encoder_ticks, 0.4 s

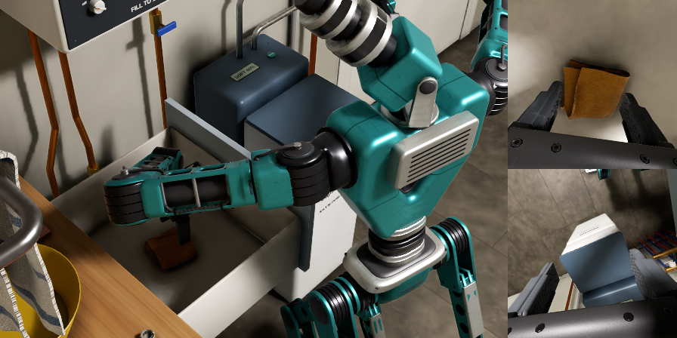R joints 103 52 -84 117 -75 101 -113, 380 -195 1018, 0 0 -100, 0 100 0, 94. L joints 72 61 -108 99 76 -61 134, 391 321 701, -3 0 -100, -100 -2 3, 77. Torso joints 151. Camera -669 788 2041, 59 -38 -71, -54 -84 0
3217,2636,1096,3375,1190,3195,759,94,2871,2742,824,3178,2913,1357,3573,77,151

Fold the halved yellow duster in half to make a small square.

3217,2636,1096,3375,1190,3195,759,94,2857,2766,832,3147,2888,1408,3536,71,151
